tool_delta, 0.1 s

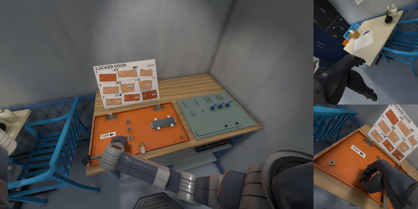R -196 629 256, 0 100 0, -26 0 97, 5, tips 14 36 124, 25 58 125, 6 54 125, -10 43 56, -22 42 51. L -606 445 -120, 0 100 0, 97 0 -25, 96, tips 15 12 123, 21 -106 124, 4 -106 125, -13 -107 122, -28 -104 102. Base. Camera 667, 0 73 68, 100 0 0

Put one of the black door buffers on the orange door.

R500500503500500500495t501509497i498493498m499494497r500500500l500500500 L500500500500500500500 B500500500
